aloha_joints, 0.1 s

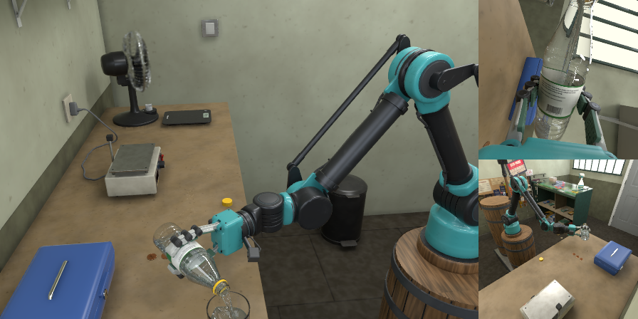R joints -14 32 137 90 21 -2, 1014 246 127, 83 56 0, -2 2 100, 52. Camera 925 887 656, -7 -89 -44, -100 8 -2
[-0.236, 0.565, 2.388, 1.575, 0.362, -0.032, 0.45]

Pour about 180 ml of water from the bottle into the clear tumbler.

[-0.236, 0.567, 2.388, 1.567, 0.362, -0.013, 0.37]
